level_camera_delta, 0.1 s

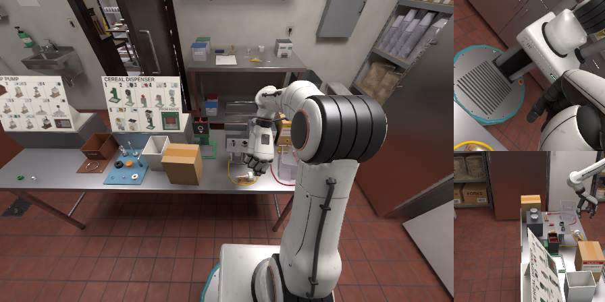R 129 597 470, -23 97 10, 5 12 -99, 37, tips 22 26 176, 22 107 178, 9 62 106, -14 57 93, -31 55 85. Base. Camera 778, 0 73 68, 100 0 0

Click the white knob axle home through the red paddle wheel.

R512548521495490500501t500500500i500500500m500500500r500500501l500500500 B500500500
